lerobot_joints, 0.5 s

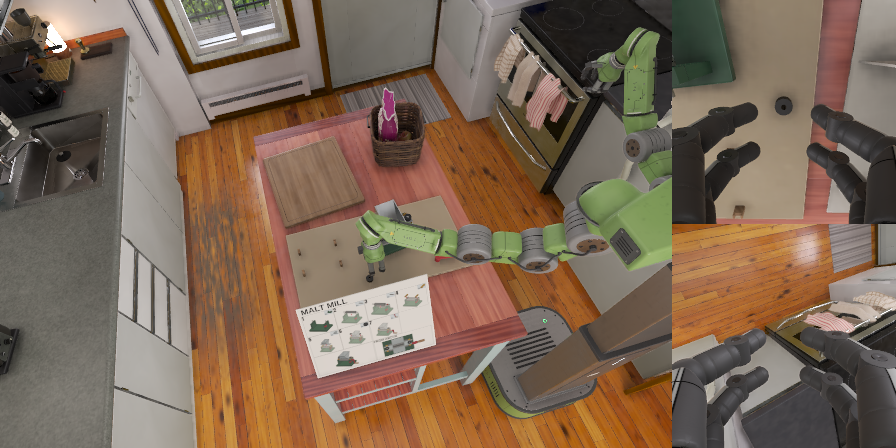R joints 5 33 51 56 118 151 127, 677 -246 372, 43 -4 -90, 87 -24 43, 27, tips 18 -21 146, 18 21 147, -18 21 146, -18 -22 147. L joints 63 29 46 28 48 -131 -18, 333 696 141, 0 -1 -100, -100 3 0, 42, tips 19 29 147, 18 -29 147, -18 -28 146, -18 28 147. Torso joints 827. Base. Camera -295 870 1439, 54 -6 -84, -26 -96 -10
{"right_j1.pos": 4.9, "right_j2.pos": 32.7, "right_j3.pos": 51.3, "right_j4.pos": 55.7, "right_j5.pos": 117.9, "right_j6.pos": 150.5, "right_j7.pos": 127.1, "right_grip.pos": 21, "right_thumb_x.pos": 18.1, "right_thumb_y.pos": -21.4, "right_thumb_z.pos": 146.5, "right_index_x.pos": 18.4, "right_index_y.pos": 21.2, "right_index_z.pos": 146.5, "right_middle_x.pos": -18.4, "right_middle_y.pos": 21.0, "right_middle_z.pos": 146.3, "right_ring_x.pos": -18.4, "right_ring_y.pos": -21.8, "right_ring_z.pos": 146.9, "left_j1.pos": 63.4, "left_j2.pos": 28.9, "left_j3.pos": 46.4, "left_j4.pos": 28.5, "left_j5.pos": 48.0, "left_j6.pos": -131.0, "left_j7.pos": -17.7, "left_grip.pos": 33, "left_thumb_x.pos": 18.5, "left_thumb_y.pos": 28.7, "left_thumb_z.pos": 146.7, "left_index_x.pos": 18.4, "left_index_y.pos": -29.0, "left_index_z.pos": 146.8, "left_middle_x.pos": -18.4, "left_middle_y.pos": -28.2, "left_middle_z.pos": 146.3, "left_ring_x.pos": -18.4, "left_ring_y.pos": 28.4, "left_ring_z.pos": 146.9, "t1.pos": 826.5, "forward.pos": 0.0, "left.pos": 0.0, "turn_left.pos": 0.0}

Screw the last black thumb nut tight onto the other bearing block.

{"right_j1.pos": 4.9, "right_j2.pos": 32.7, "right_j3.pos": 51.3, "right_j4.pos": 55.7, "right_j5.pos": 117.9, "right_j6.pos": 150.5, "right_j7.pos": 127.1, "right_grip.pos": 21, "right_thumb_x.pos": 18.1, "right_thumb_y.pos": -21.4, "right_thumb_z.pos": 146.5, "right_index_x.pos": 18.4, "right_index_y.pos": 21.2, "right_index_z.pos": 146.5, "right_middle_x.pos": -18.4, "right_middle_y.pos": 21.0, "right_middle_z.pos": 146.3, "right_ring_x.pos": -18.4, "right_ring_y.pos": -21.8, "right_ring_z.pos": 146.9, "left_j1.pos": 63.2, "left_j2.pos": 28.6, "left_j3.pos": 36.8, "left_j4.pos": 31.1, "left_j5.pos": 40.4, "left_j6.pos": -118.7, "left_j7.pos": -25.0, "left_grip.pos": 33, "left_thumb_x.pos": 18.5, "left_thumb_y.pos": 29.0, "left_thumb_z.pos": 146.6, "left_index_x.pos": 18.4, "left_index_y.pos": -29.3, "left_index_z.pos": 146.8, "left_middle_x.pos": -18.4, "left_middle_y.pos": -28.3, "left_middle_z.pos": 146.2, "left_ring_x.pos": -18.4, "left_ring_y.pos": 28.7, "left_ring_z.pos": 147.0, "t1.pos": 826.6, "forward.pos": 0.0, "left.pos": 0.0, "turn_left.pos": 0.0}
